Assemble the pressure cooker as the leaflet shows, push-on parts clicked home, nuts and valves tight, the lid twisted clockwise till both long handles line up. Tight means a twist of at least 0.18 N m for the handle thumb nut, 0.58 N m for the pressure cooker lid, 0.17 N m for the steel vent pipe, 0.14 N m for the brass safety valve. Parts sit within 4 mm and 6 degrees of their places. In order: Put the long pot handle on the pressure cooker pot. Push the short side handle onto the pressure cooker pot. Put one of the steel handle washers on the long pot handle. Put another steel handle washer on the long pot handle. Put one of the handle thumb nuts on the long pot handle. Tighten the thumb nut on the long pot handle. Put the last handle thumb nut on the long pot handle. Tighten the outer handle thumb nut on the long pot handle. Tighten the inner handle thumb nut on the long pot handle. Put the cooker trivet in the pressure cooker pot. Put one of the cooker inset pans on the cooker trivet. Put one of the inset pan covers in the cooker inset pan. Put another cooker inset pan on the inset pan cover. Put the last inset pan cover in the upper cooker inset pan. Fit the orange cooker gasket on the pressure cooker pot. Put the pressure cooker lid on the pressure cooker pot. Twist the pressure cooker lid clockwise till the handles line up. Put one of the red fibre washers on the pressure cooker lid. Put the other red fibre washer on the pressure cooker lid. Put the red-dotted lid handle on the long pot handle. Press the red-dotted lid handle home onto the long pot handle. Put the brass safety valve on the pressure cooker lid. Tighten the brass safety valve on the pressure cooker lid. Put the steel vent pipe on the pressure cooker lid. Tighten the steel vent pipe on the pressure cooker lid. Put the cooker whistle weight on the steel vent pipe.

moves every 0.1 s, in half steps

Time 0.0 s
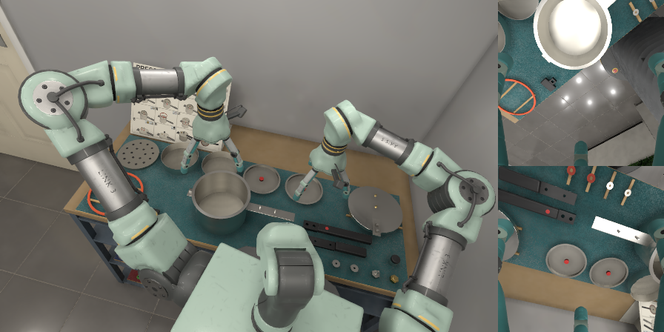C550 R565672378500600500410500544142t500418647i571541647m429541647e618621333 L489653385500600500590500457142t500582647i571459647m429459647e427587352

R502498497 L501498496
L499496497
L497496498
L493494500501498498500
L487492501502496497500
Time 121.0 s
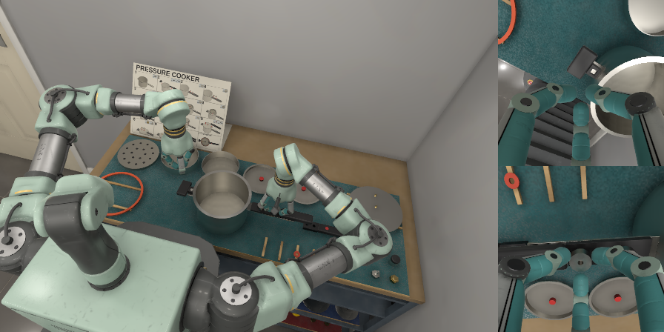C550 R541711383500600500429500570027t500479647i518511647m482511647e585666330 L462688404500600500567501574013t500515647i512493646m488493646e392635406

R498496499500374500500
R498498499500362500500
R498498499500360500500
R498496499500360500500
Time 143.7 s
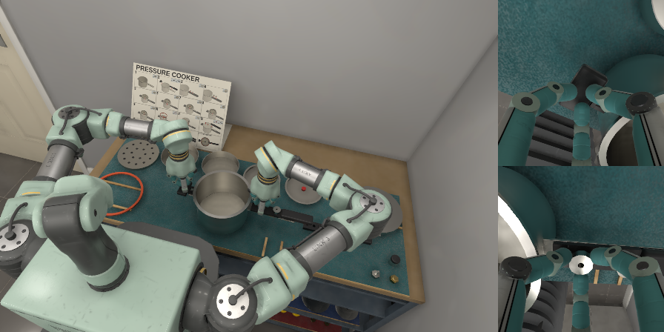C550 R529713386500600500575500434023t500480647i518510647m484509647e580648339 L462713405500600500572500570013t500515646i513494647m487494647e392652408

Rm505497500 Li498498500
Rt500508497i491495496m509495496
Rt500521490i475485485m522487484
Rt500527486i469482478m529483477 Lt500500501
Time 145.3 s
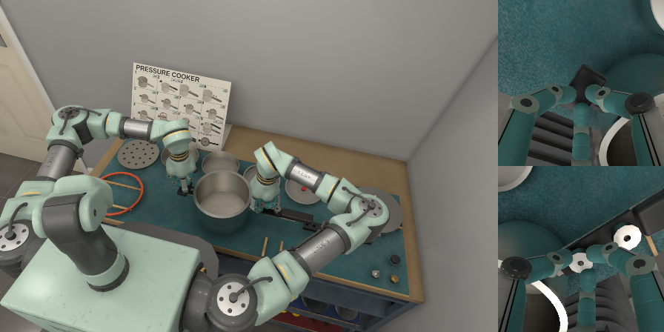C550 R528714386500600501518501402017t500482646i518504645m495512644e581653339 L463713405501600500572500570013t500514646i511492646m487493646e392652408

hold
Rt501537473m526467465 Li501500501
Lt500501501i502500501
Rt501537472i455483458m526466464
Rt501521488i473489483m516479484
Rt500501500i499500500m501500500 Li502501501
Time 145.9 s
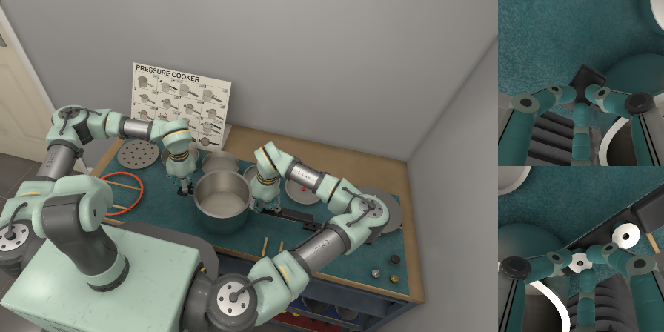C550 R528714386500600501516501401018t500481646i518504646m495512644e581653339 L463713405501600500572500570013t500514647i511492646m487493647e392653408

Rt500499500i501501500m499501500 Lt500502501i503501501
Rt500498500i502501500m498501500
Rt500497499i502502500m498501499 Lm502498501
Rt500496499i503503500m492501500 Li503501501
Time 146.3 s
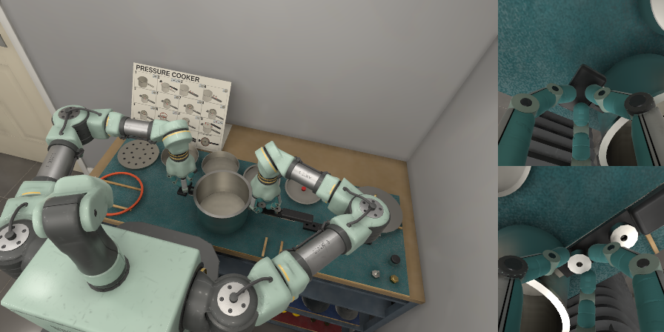C550 R529713386500600501515501401025t500477646i521506646m491514645e581653338 L463713405500600500571500570013t500514647i512492646m488493647e392652408

Rt500496500i501505501m489502501
Rt500498500m489499501 Li503501501
Rt500501500i500504500m493498501
Rt500501500i500502500m497498501
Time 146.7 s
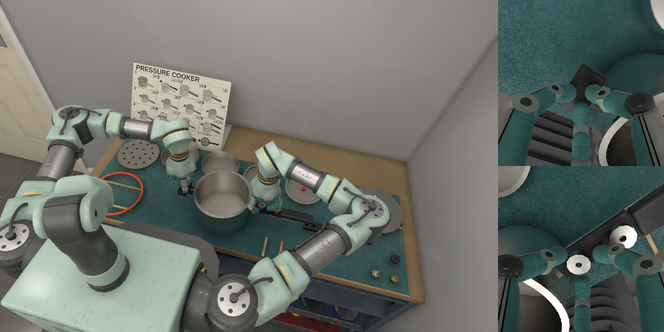C550 R529713386500600501515501401033t500475646i521511647m480513646e581653338 L463713405500600500571500570012t500514647i512493647m488493647e392652408

Lm501498500
hold
Rm499499500
hold
L496502499t500503501i503501501
L496490499m500498501
L496480499
R497496498 L496468499i501500500m499500500
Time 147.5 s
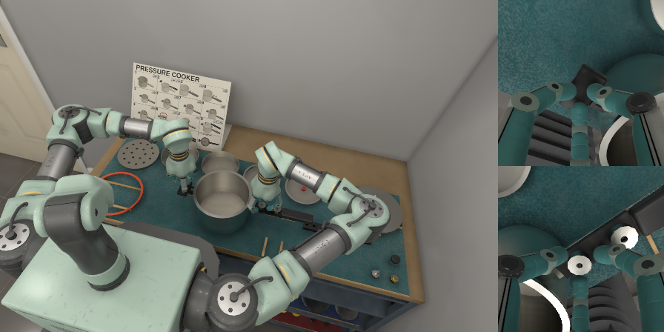C550 R529714386500600500515500401033t500475646i521512647m479512646e581653338 L462712405500600500571500570016t500516647i515494647m488491647e392652408

L498470496t500499500i498499500m499501500
L498480496t500498499
hold
hold
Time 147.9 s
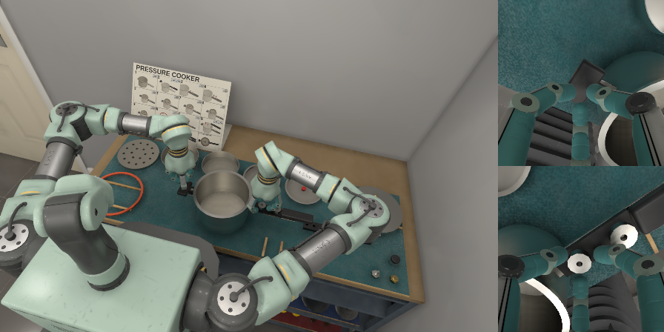C550 R529713386500600501515501401033t500475646i521512647m479512646e581653338 L462708405500600500572500570014t500515647i513493647m488492647e392649408

Lm500501500
Li500500499
Lt500505502i504498501m496498501
Lt500529506i525485505m475486505
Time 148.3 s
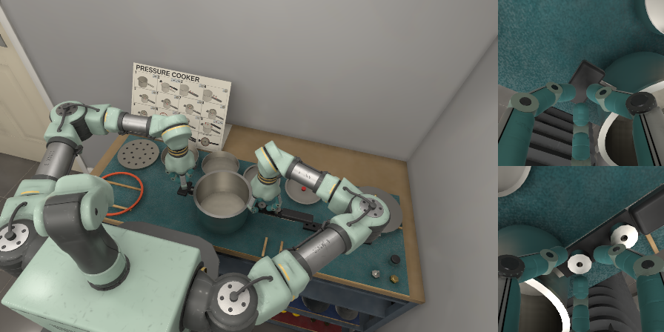C550 R529713386500600500515500401033t500475646i521512647m479512646e581653338 L462708405500600500572500570019t500518648i515492647m485492648e392649408

Lt500563500i555468500m444468500
Lt500577485i571459485m428459485
Lt500562477i560465476m440465476
Lt500534480
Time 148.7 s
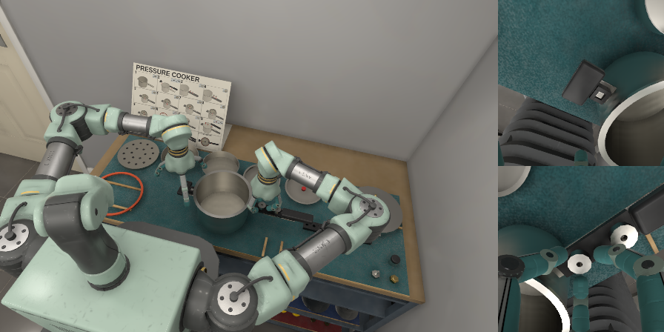C550 R529713386500600500515500401033t500475646i521512647m479512646e581653338 L462708405500600500572500570142t500599635i587450636m413450637e392649408

hold
hold
Lt500508493
hold
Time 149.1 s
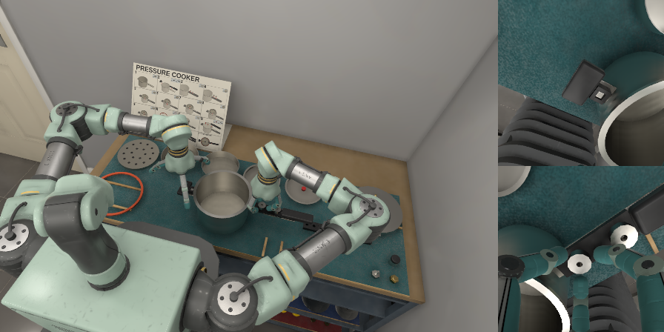C550 R529713386500600500515500401033t500475646i521512647m479512646e581653338 L462708405500600500572500570142t500609628i595445629m405445629e392649408

hold
R498482499 L498482499t500495504i495503504m505503504
R501462498 L493468503m505503503
R511434495 L475456522i495503504
R528416490 L453458543t500496503i496503502m504502502
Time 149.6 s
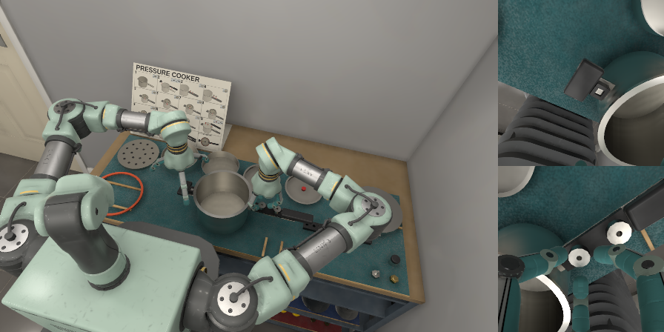C550 R530708386500600501515501401033t500475646i521512647m479512646e581649338 L461704406500600500572500570142t500604631i591447632m410448633e391646408

R566420482 L428476570t500492505i492505506m507504506
R601434477 L415498585t500497502i498501501m501501501
R627448470 L405522593t500494504i493504505m509505506
R631454468 L407532594t500502499i502499498m498499498
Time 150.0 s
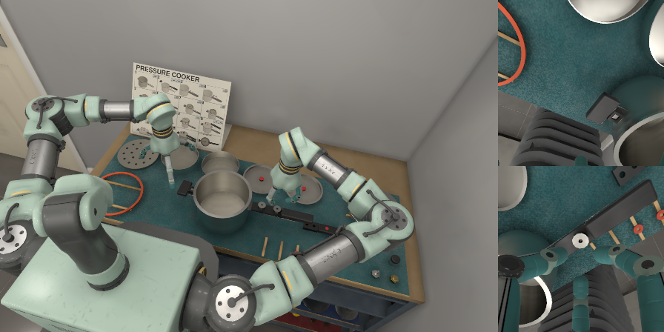C550 R545696382499600501515501401033t500475646i521512647m479512646e587642326 L448703420500600499572500570142t500599635i585451636m415451636e379644406

R622458470 L405540593
R605464475 L407542594
R578470481499500497500 L405542593
R552480487 L407542594
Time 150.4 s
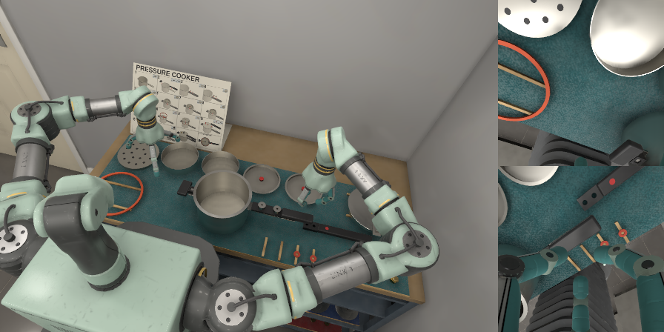C550 R565689377499600501515501401033t500475646i521512647m479512646e591640312 L432711437500600499572501570142t500601634i587450634m413450634e370647403

R526488491 L407542594
R509494497 L409542590
L416538581
L428532570
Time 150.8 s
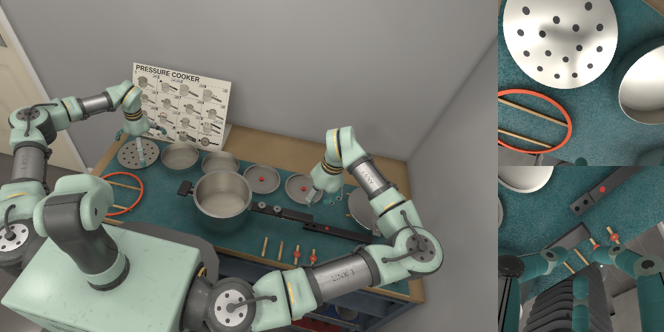C550 R568688377500600500515500401033t500475646i521512647m479512646e592639311 L416718454500600499572501570142t500601634i587450634m413449634e368651403

L446524550
L464514536
L482506516
L491500506
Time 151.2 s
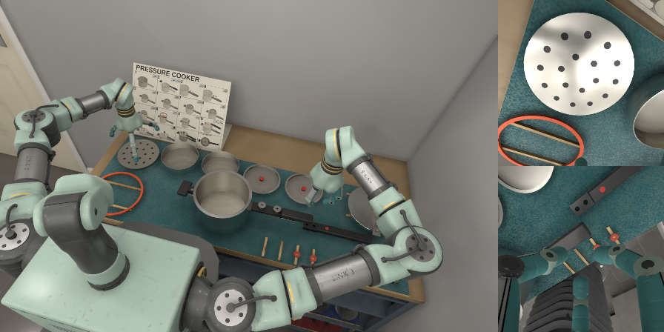C550 R568688377500600500515500401033t500475646i521512647m479512646e592639311 L408722462500600499572500570142t500601634i587450634m413449634e369653403

hold
hold
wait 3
L499508497t500498502i496502503m503502503
L499522494t500487507i482510510m517510510
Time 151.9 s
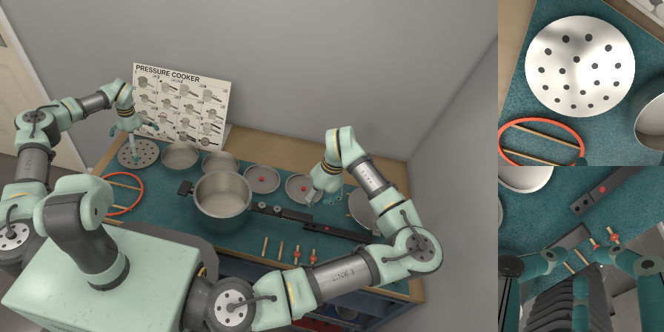C550 R568688377500600500515500401033t500475646i521512647m479512646e592639311 L408723462500600500571500570142t500599635i585451636m414450636e369653403

L499544494499498502500t500497502i495503504m504502503
L499558494t500485507i480512509m520511509
L499564494499500502500t500504498i507496496m494496496
L498560496499500502500m493496496
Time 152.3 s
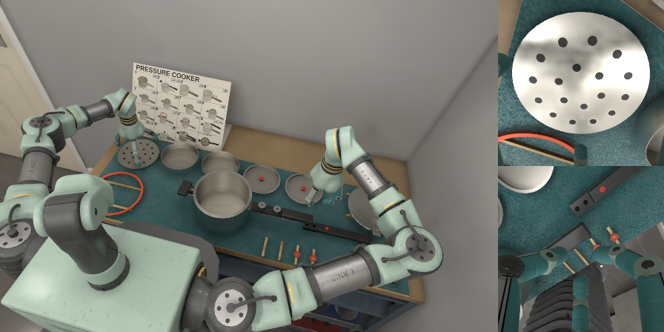C550 R568688377500600500515500401033t500475646i521512647m479512646e592639311 L408734462499600499571502570142t500591640i575457642m424456642e371659404

L498546496m489494494
L499532497t500503499
L499514497
hold
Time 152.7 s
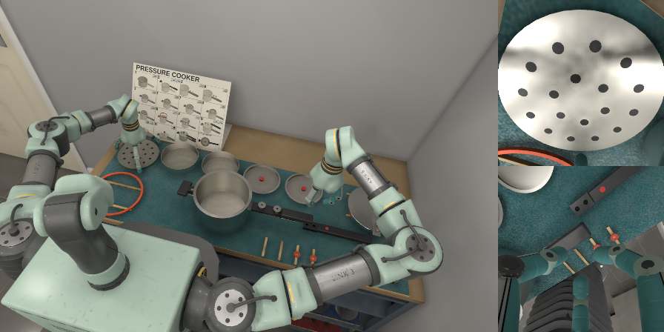C550 R568688377500600500515500401033t500475646i521512647m479512646e592639311 L408739462498600498571502570142t500597637i583452637m416452637e372663404

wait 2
Rt500494500i506504500m495503500 Lt500494504i497502503m504502503
hold
Lt500495504i497502503m504502503
Lt500496503i496502503m503502503
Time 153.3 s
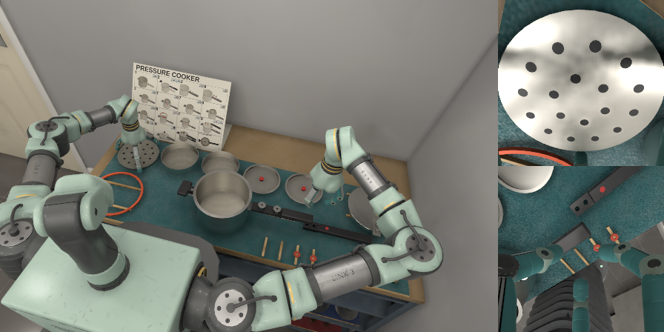C550 R568688377500600500515500401044t500470646i526515647m474515646e592639311 L408739462498600499571502570142t500591641i581454640m420453640e372663404

Lt500496502i496502503m503502502
Lt500495503i496502503m503502503
Li496502503m504502503
Li500500499m503502503
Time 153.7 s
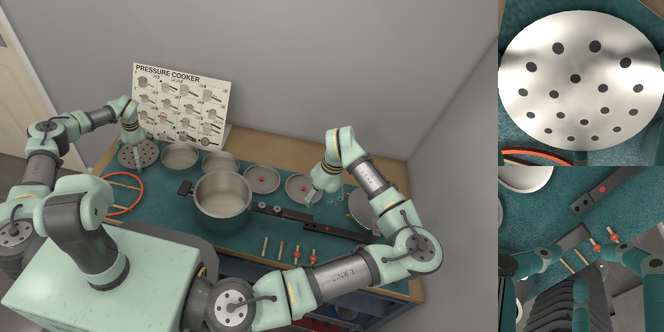C550 R568688377500600500515500401046t500469646i527516647m474515646e592639311 L408739462499600499571502570142t500588643i578455642m423455643e372663404

Lt500501499i500500499m505503503
Lt500498500i496502502m503502501
Lt500494502i491505505m508505503
Lt500490504i486508507m513507505
R490494500499506502500 L498494499t500489504i484509507m515508506
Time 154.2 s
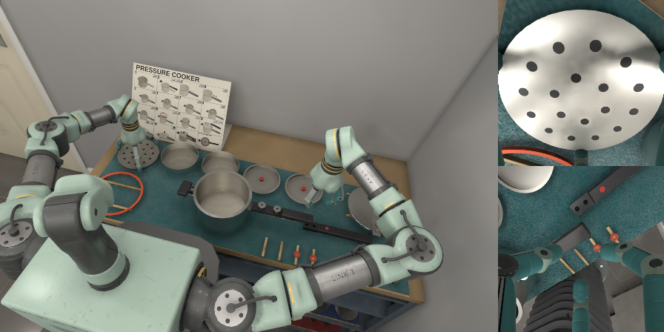C550 R568688377500600500515500401046t500469646i527516647m474515646e592639311 L408739462499600499571502570142t500587643i577456643m425457644e372663404

R478488504499516504500 L499486497
R456478511498532511500 L499470497
R433468517496550517500 L499448497m515508506
R414458523495568521500 L503428492i486506505
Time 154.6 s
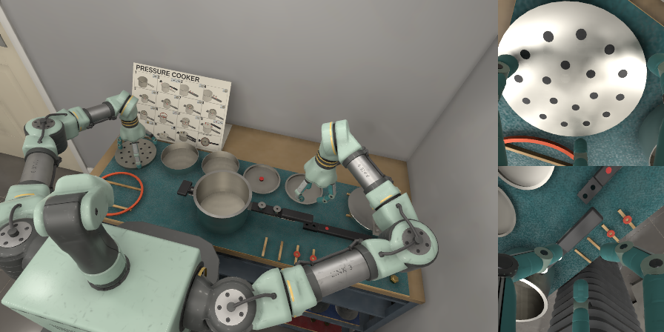C550 R560685379493600499493499400046t500469646i527516647m474515646e591639314 L408733462498600499571502570136t500579646i565463648m436463649e371660404

R399452528491578523500e477492562 L511412483t500491504i489506504m512508504
R392450530488582525500 L536408462500496500500t500492503i492505503m508505502e488456499
R395450530483580525500 L562420438501492498500t500505499i503499498m494497497
R426466520488556518500 L556450444t500502498i505498497m493496496
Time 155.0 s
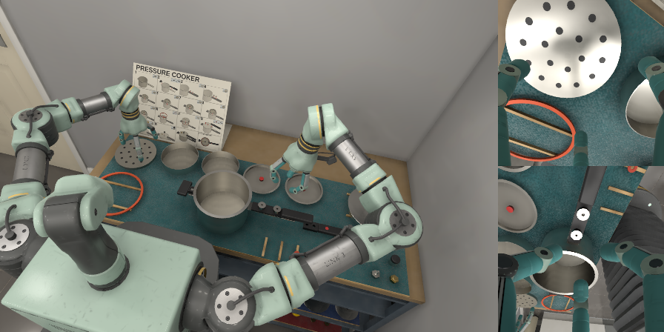C550 R541676385478598499448487416046t500469646i527516647m474515646e587638325 L415719454499600499569501572126t500576648i560465649m441466650e368652403

R464482510493530510500 L530476467t500499497
Lt500494499i500500498m499500498
R499498497 Lt500493499i498501499m502501499
Lt500493500i497501499m503502499
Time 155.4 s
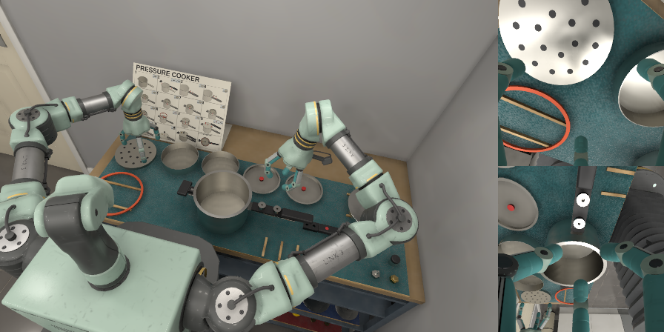C550 R539675386476597499442485420046t500469646i527516647m474515646e586639327 L417717452499600499568501573124t500569646i561465647m439465647e368651403

Lt500496500i496502500m504502500
Li496502500m504502500
Lt500499500i496503500m504503500
Lt500498500i496502500m504502500
Lt500497500i496502500m504502500
Lt500497500i496502500m505502500
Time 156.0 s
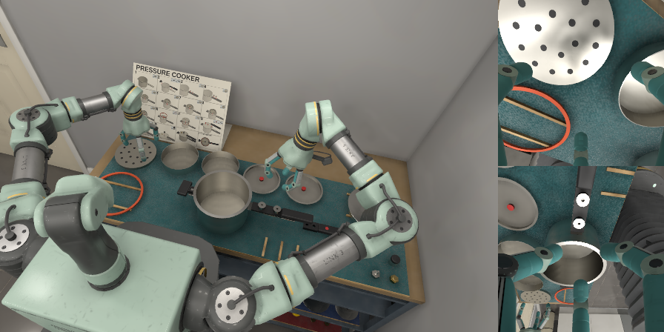C550 R539675386476597499442485420046t500469646i527516647m474515646e586639327 L417717452499600499568501573111t500564647i554469647m446468647e368651403

Lt500497500i496503500m504503500
L499496497t500497500i496503500m504503500
Lt500497500i496503500m504503500
Lt500497500i495502500m505502500
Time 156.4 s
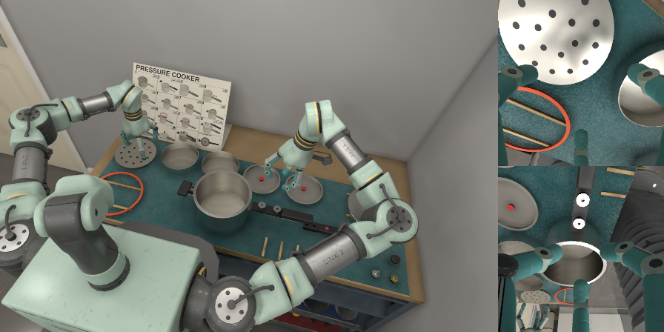C550 R539675386476597499442485420046t500469646i527516647m474515646e586639327 L417717452499600499568501573101t500561647i549472647m450472647e368651403

Lt500496500i495502500m505502500
Lt500496500i495502500m505502500
Lt500496500i496503500m504503500
Lt500496500i496503500m504503500
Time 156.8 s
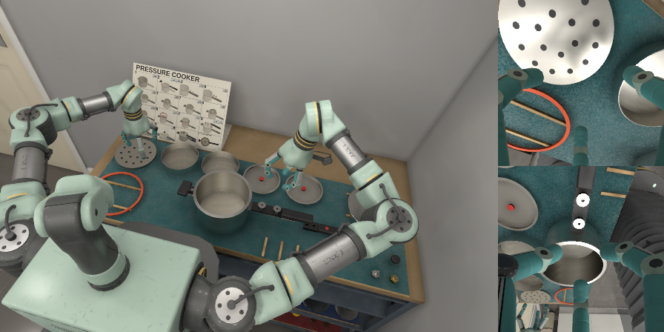C550 R539675386476597499442485420046t500469646i527516647m474515646e586639327 L417717452499600499568501573090t500556647i544474647m456474646e368651403

Lt500496500i496503500m504503500
Lt500496500i496502500m504503500
Lt500496500i496502500m504502500
Lt500495500i496502500m504502500
